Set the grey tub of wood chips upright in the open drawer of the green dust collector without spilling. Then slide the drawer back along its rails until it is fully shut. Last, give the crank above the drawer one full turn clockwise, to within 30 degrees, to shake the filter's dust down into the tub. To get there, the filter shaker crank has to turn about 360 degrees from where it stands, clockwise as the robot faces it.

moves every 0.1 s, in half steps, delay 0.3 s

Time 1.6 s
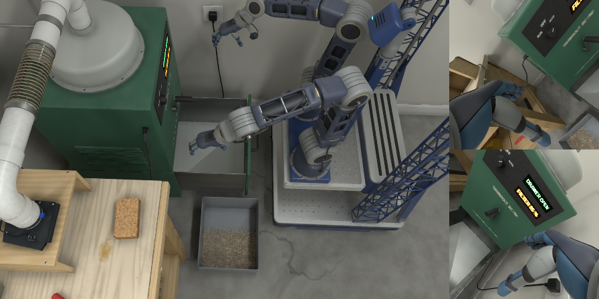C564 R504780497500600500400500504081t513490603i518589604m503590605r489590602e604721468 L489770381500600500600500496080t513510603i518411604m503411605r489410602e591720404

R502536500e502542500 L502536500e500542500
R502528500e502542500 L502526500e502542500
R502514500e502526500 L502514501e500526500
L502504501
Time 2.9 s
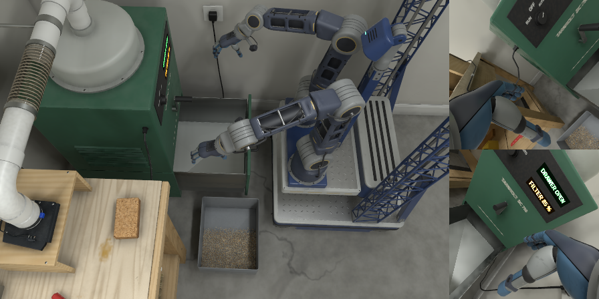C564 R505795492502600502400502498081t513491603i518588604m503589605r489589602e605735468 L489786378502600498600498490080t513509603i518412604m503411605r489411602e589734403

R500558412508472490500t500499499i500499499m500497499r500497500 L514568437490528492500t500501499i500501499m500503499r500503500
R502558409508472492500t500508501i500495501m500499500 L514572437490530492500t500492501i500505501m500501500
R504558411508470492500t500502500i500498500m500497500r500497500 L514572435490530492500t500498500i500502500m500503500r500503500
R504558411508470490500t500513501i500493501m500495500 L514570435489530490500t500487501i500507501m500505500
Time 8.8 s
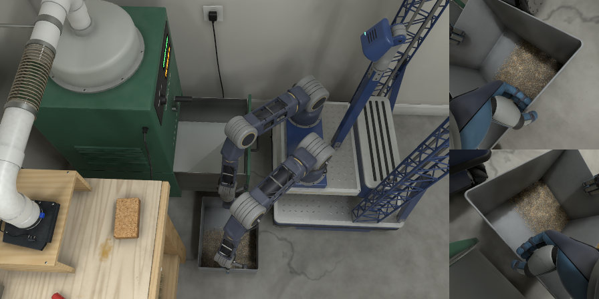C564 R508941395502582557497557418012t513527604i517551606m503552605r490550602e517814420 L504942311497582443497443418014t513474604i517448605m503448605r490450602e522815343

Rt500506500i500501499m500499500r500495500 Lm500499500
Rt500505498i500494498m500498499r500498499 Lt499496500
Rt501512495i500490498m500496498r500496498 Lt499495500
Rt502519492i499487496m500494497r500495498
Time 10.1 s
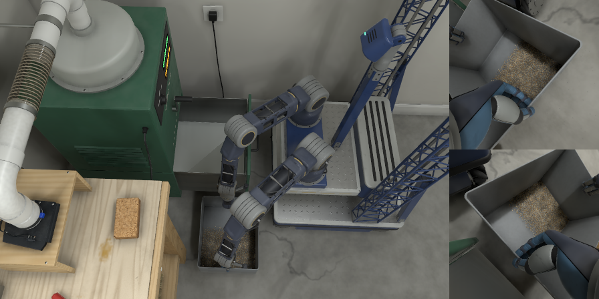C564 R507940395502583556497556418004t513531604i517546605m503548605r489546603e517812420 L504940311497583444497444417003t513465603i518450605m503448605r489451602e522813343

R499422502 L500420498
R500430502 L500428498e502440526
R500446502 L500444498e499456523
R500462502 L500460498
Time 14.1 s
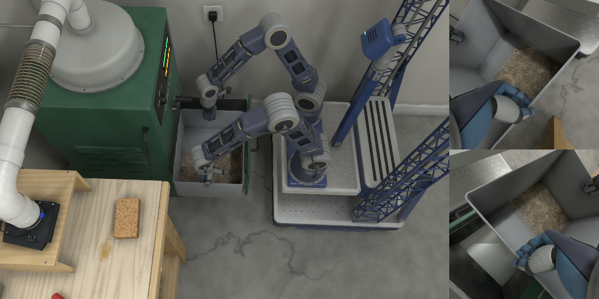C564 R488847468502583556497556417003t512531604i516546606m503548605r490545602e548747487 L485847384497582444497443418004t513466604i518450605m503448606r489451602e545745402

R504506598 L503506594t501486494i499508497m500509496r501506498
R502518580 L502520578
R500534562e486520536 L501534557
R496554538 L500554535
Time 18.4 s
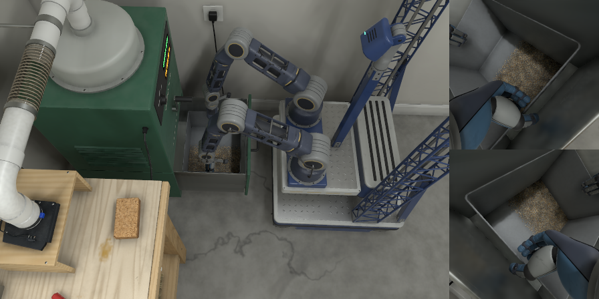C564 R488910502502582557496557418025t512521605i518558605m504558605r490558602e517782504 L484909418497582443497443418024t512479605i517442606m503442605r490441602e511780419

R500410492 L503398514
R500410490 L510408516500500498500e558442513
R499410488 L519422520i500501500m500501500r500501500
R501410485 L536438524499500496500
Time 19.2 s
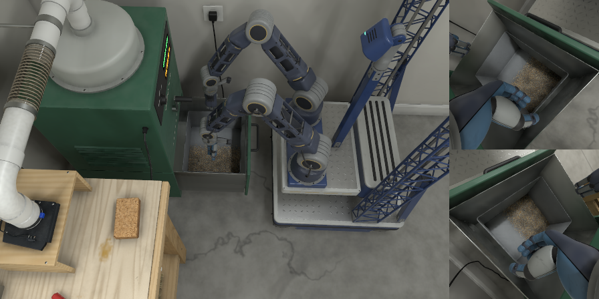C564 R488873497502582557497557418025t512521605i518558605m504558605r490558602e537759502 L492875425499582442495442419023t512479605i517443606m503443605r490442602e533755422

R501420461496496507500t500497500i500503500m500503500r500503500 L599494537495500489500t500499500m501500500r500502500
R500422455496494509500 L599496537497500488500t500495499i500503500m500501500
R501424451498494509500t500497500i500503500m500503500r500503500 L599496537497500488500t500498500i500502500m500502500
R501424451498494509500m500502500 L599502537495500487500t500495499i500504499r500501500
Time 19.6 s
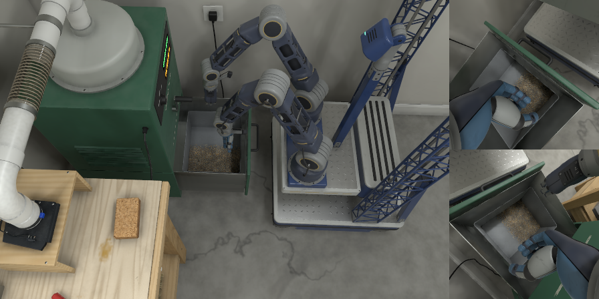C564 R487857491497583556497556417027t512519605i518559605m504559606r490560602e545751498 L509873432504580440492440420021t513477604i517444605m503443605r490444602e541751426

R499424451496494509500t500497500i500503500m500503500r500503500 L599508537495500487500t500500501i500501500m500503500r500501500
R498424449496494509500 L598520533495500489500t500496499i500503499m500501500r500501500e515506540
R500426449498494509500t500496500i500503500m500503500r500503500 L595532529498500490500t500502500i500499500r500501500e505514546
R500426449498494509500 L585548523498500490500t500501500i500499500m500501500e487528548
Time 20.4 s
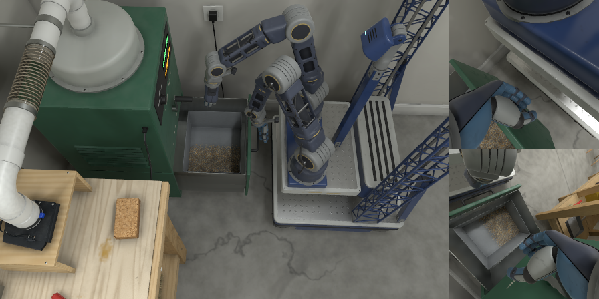C564 R487826469481584551497552415040t512513605i518565605m503565606r490566602e564739484 L549881446516575435482438424014t513474604i517447605m503446605r490446602e549751440

R453462468 L502580501t500502500i500499500m500501500
R442478479 L490566500t500502501
R437490484 L477550499
R442498491 L462528503
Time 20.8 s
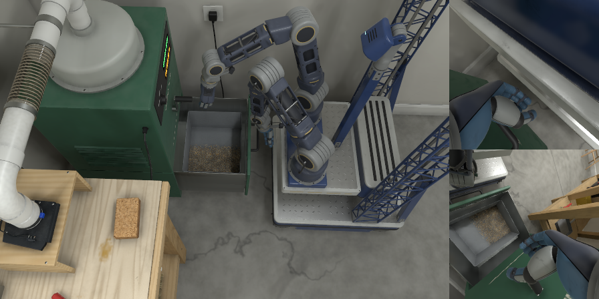C564 R481813460476583550497550414041t512512604i518566605m503566606r490567602e566738480 L555898448518574435481437424010t513471603i517448604m503448605r490447602e538765451

R454502494 L449512504
R473502498 L433506503501500506500
L423506504500498508500
L411506504499498515500
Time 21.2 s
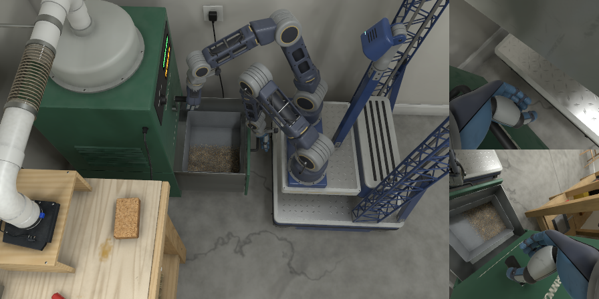C564 R468812457477584550497550414041t512512604i518566605m503566606r490567602e551744484 L549907448517574435480438424014t513474605i517447605m503448605r490447602e529777453

L400506505500498518500
L392506504501498520500
L390504505499496521500
L390504505499496521500
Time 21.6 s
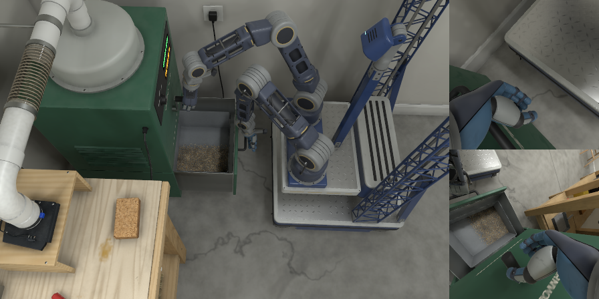C564 R466812457476584550497550414041t512512604i518566605m503566606r490567602e550745484 L534909449510576436485437424014t513474605i517447605m503448605r490447602e528777452

L390504503499496521500
L388504503501498522500
L390502505501498522500
L390502505501498520500
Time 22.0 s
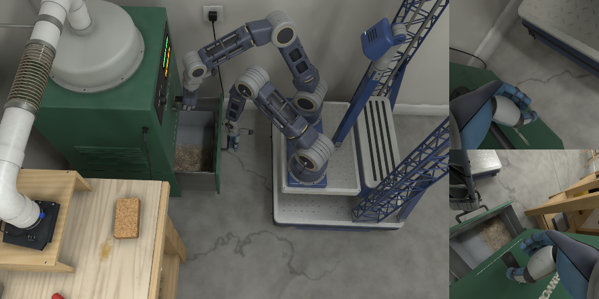C564 R466812457476583550497550414041t512512604i518566605m503566606r490567602e550745484 L511910450498577436495436423014t513474605i517447605m503448605r490447602e527779452

L390500503501498520500
L394500504501496520500
L402500504500496518500
L415498503501498512500
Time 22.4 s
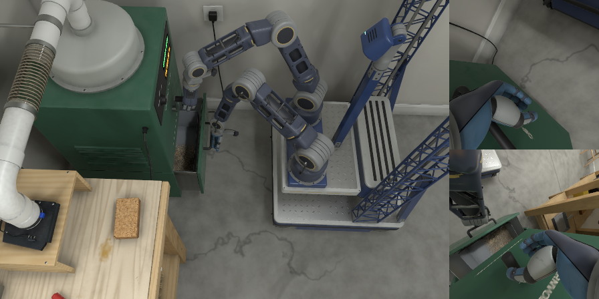C564 R466812457476583550497550414041t512512604i518566605m503566606r490567602e550745484 L488912451485576437505437423014t513474605i517447605m503448605r490447602e524783453

L429496502499498506500e485526497
L445494501e487524499
L459494501e489518496
L476494502
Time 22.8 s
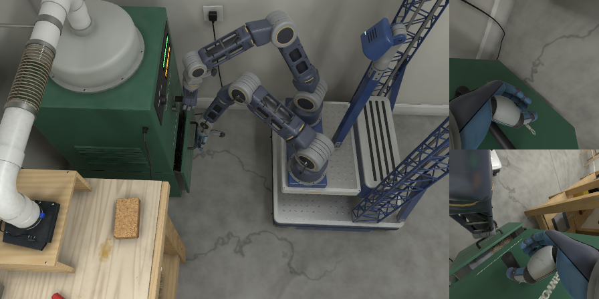C564 R466812457476583550497550414041t512512604i518566605m503566606r490567602e550745484 L468912451477574437513438423014t513474605i517447605m503448605r490447602e520791453

L492496500
hold
hold
hold
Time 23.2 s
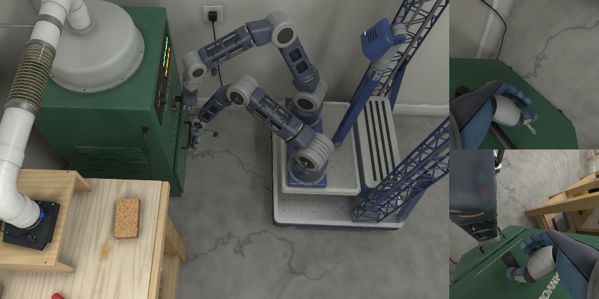C564 R466812457476583550497550414041t512512604i518566605m503566606r490567602e550745484 L463912451477574436513437423014t513474605i517447605m503448605r490447602e519793453

R492512508 L523490495501496496500t500501500i500499500m500498500r500499500
R484528518 L552484486503496493500t500503500i500497500m500497500r500497500
R481540525 L577478476504498489500m500497500
R483542524t501501500m500499500r500496500 L584472464504500489500t500504500i500497500m500496500r500496500
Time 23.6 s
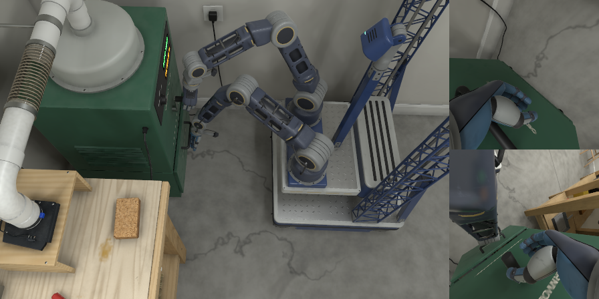C564 R466812457476583550497550414041t512512605i518566605m503566606r490567602e550745484 L463912451476574437513438423014t513474605i517447605m503448605r490447602e519793453

R485542526t501512498i500493499m500496499 L582464448502500489500
R487538524t500505500i500495500m500495500r500496500 L573458434502500489500t500504500i500497500m500496500r500496500
R490532521t500501500i500498500m500498500r500497500 L560454420504500489500
R493524516t501510498i500494499m500496499r500495500 L545450411504500489500t500504500i500496500m500497500r500497500
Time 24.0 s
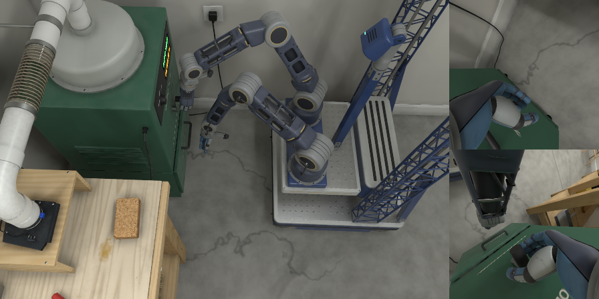C564 R462821462476584550497550414041t512513604i518566605m503566606r490565602e546748486 L479907445482576438510439421021t512477605i517444605m503444605r490443602e521783448

R498512509t500503500i500496500m500496500 L536448407502500489500r500498500
Rt501510498i500494499m500496499r500495500 L532450406502500489500t500504500i500496500m500497500r500497500
R502498500t499499502i500498501m500497501r500496500 L529450405504500489500m500497500
Rt500503500i500498500m500499500r500496500 L530450407504500489500t500503500i500497500m500496500r500496500
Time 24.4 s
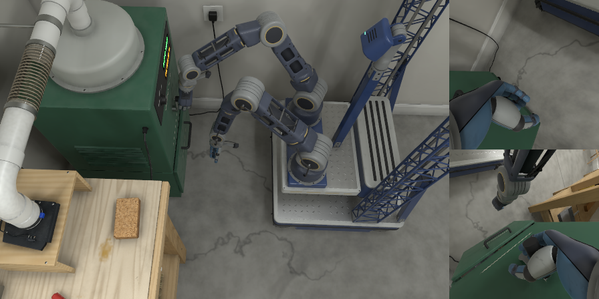C564 R460828466476584550496550414023t513524603i518558605m504560605r490559602e542750489 L492896426488579440504440420029t512482605i517440605m503440605r490439602e523767428

Rt501516495i499490498m500494499r500496500 L529454413502500489500
Rt500503500i500496500m500495500r500495500 L527458420502500489500t500503500i500497500m500498500r500497500e531468437
Rr500495500 L521464431502500491500
Rt499496503i501499502m500496501r500495500 L516470447m500499500
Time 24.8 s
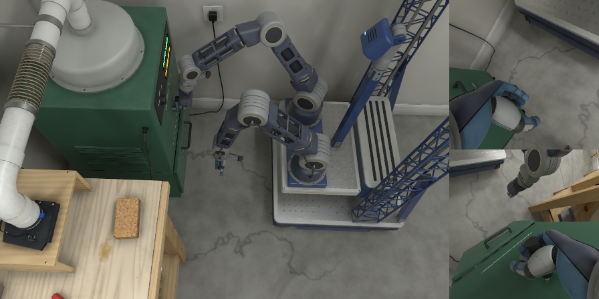C564 R460828466476584550496550414014t513528603i517554605m504557605r490555602e542750489 L499886406494581442499442419036t512485605i517436605m503436605r490435602e528757408

Ri500497500m500495500r500495500 L512482471
R500498502t500503501i500495500m500495500r500495500 L504492491500500498500
R502498510t500505500i500494500m500495500r500495500
R503500522t500505500m500495500r500495500 L500500500
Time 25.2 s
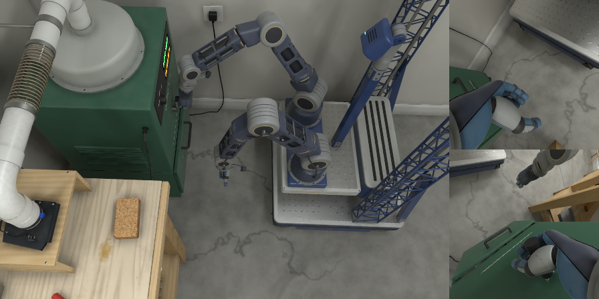C564 R460828466476583550497550414009t513529604i518550606m504551605r490549602e542750489 L503880395497582443497443418040t512487605i517434605m503434605r490434602e533753399

R502504536t500506500i500495500m500495500
R504510552t500507498i499494498m500498499r500496500
R504522561t502519491i499486494m500496497 L500498500
R504536561498500500500t505531479i498479488m500492494
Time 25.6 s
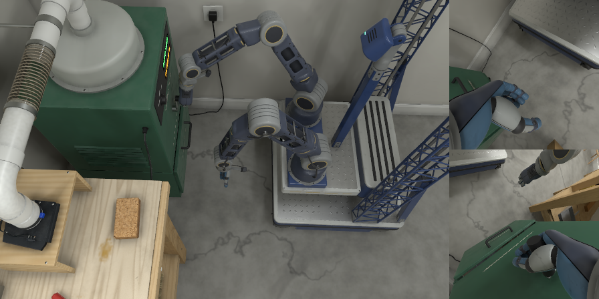C564 R460828469476583550497550414000t513534605i518547606m504545606r490543602e543750490 L503880395498582443497443418040t512487605i517434605m503434605r490434602e533753400

R502550555t504524485i498483491m500494496
R502562545t503514493i497488495m501496499r500498500
R503570530t502502499i499496499m501498500r500502500
R503574514t501494502i501500501m501500501r500499500
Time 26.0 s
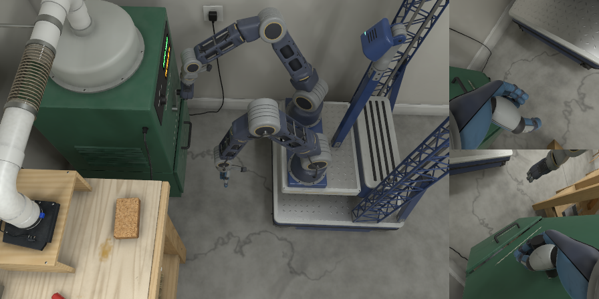C564 R460835481476584549496550414000t511545600i518541604m502543603r490540602e543752496 L503880395498582443497443418040t512487605i517434605m503434605r490434602e533753400

R503578493t502495501i503502502m500501501
R500576475t501495501
R500566457t500497500
R500556447i501501500
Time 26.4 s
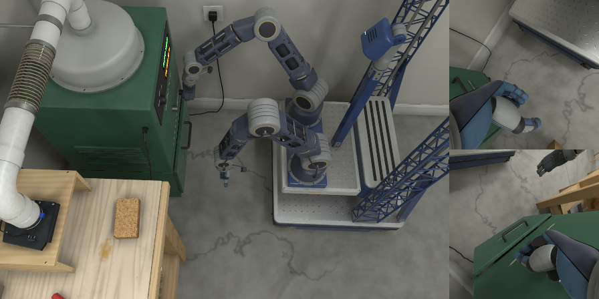C564 R461850486476584548497549413000t511540601i518542606m503543604r490540603e538757501 L503880395498582443496443418040t512487605i517434605m503434605r490434602e533753400

R500546436
R498534431
R499518424t501500500
R498504420
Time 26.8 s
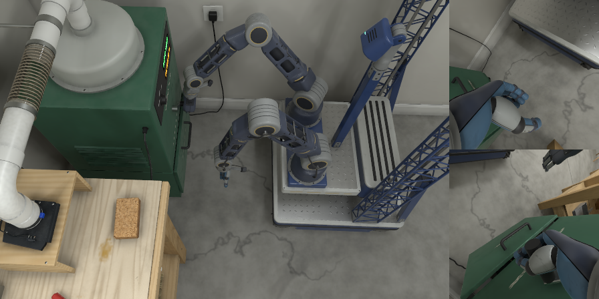C564 R460862478476584548497549413000t510537601i519540605m503544605r490539603e533760498 L503880395498582443497443418040t512487605i517434605m503434605r490434602e533753399

R497486418
R496470423t502509497i500499499m501497498
R498456431t504526488i498489494m501493496
R498444439t507539475i497480487m501489493
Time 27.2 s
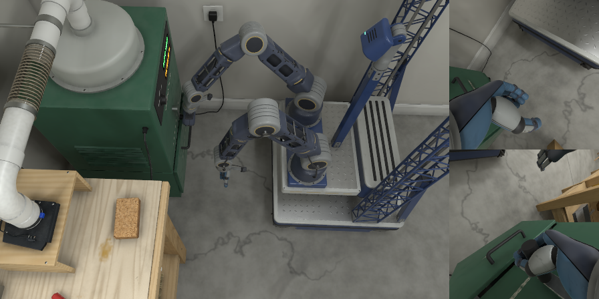C564 R460865461476584549497549413000t510534602i519540605m503544605r490539603e527762487 L503880395498582443497443418040t512487605i517434605m503434605r490434602e533753400

R499430451t507538475i498477485m501490494
R500422463t508534477i500476484r500499499
R500418482t507532477r502492495
R501412498t508531478i498479486r502492495
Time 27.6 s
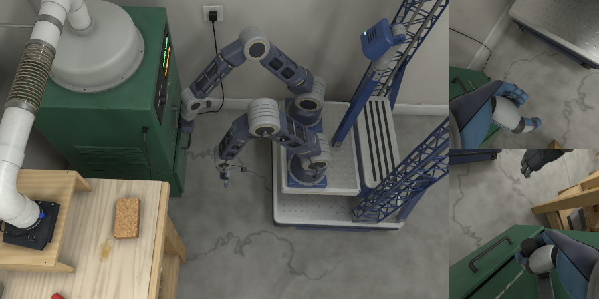C564 R459857451476584549496550413000t510540601i516540604m505543604r489539603e528760481 L503880395498582443497443418040t512487605i517434605m503434605r490434602e533753400

R502418516r501495497
R503426530r500499500
R504436542r500501501
R504446552r500500501
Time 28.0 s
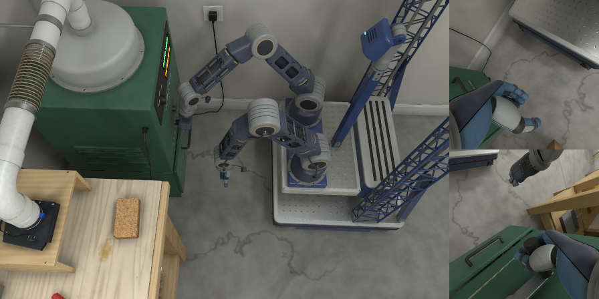C564 R459841448476584550496550414000t510543601i517538603m503544604r491534599e534755479 L503880395498582443497443418040t512487605i517434605m503434605r490434602e533753400

R503462557r501498499e518492533
R503476557e514496532
R503486547r501497498
R504492534r500499499
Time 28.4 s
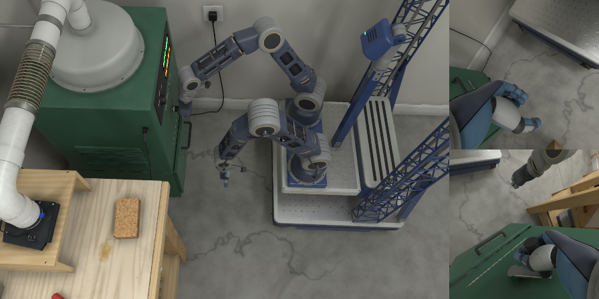C564 R460829459476584549497550414000t511543601i518538603m503544604r490536601e541750485 L503880395498582443497443418040t512487605i517434605m503434605r490434602e533753400

R503494522
R501496514
hold
R501496506
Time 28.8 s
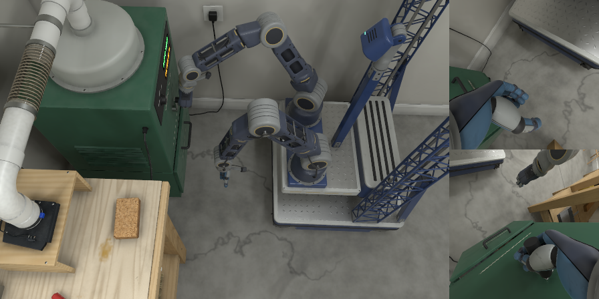C564 R460827466476583549496550414000t511543601i518538603m503544604r491535600e543750488 L503880395498582443497443418040t512487605i517434605m503434605r490434602e533753399

hold
Rr500499500
R501502506t505524484i498485491m501491495r500500501
Rt501509496i499495498m500497499r500499500
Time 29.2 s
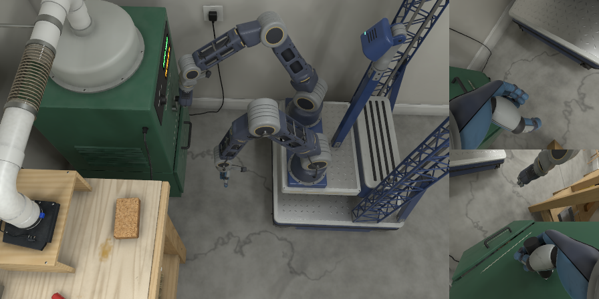C564 R460827466476583550496550414000t511543601i518538603m503544604r490536600e543750488 L503880395498582443497443418040t512487605i517434605m503434605r490434602e533753400

R501500504t500499500i500501500m500501500r500501499
Rt501497500i500503500m500503500r500504500
Rt501495500i500503499m500505499r500505500
Rt502483502i501516500m500510499r499520501
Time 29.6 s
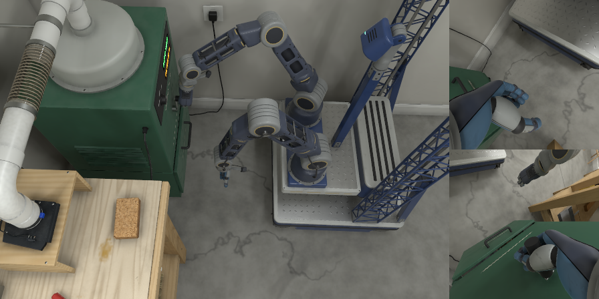C564 R460828467476583550496550414000t510542601i517540604m502545605r490536601e543750488 L503880395498582443497443418040t512487605i517434605m503434605r490434602e533753400

Rt502482503i501519500m500511500r500516501
Rt503484503i500515501m501508501r500511501
Rt501491502i499505501m501504501r500507501
Rt501495501
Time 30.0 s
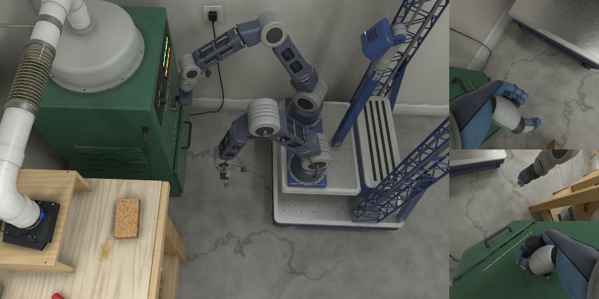C564 R460827467476584549496550414005t510533602i518549604m502552604r490548601e543750489 L503880395498582443497443418040t512487605i517434605m503434605r490434602e533753400

R504500499t500494501i500502501m500504500r500507500
R514500497
R525498494t500494500i500505500m500505500r500506500
R544494494i500504500m500504500
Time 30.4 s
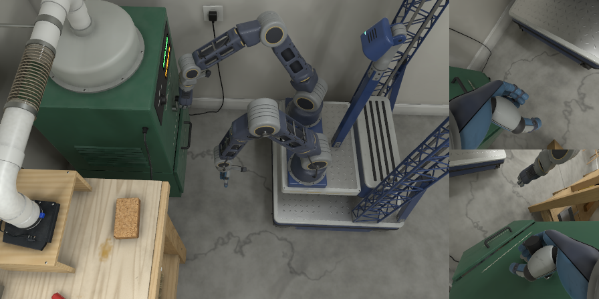C564 R460828467476584549497550413026t512520604i518559605m503559605r490559602e543750489 L503880395498582443497443418040t512487605i517434605m503434605r490434602e533753400

R561492496t501495500i500504500m500504500r500504500
R577490496t501496500i500504500m500504500r500504500
R587490496t500495500i500505500m500505500r500505500
R591486495t500495500i500505500m500505500r500505500
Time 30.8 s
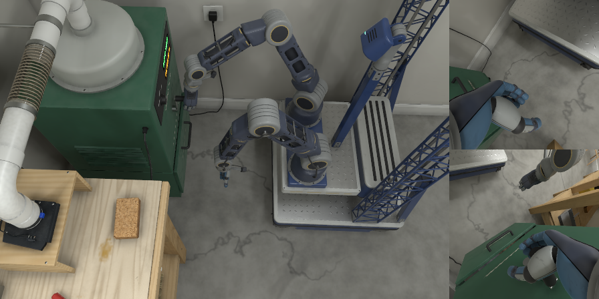C564 R469827466476584549496550413038t512514604i518564605m503564605r490565602e550745487 L503880395498582443497443418040t512487605i517434605m503434605r490434602e533753400

R587482496t500495500i500505500m500505500r500505500
R571482496t500495500i500504500m500504500r500504500
R549484497t500497500
R524490498
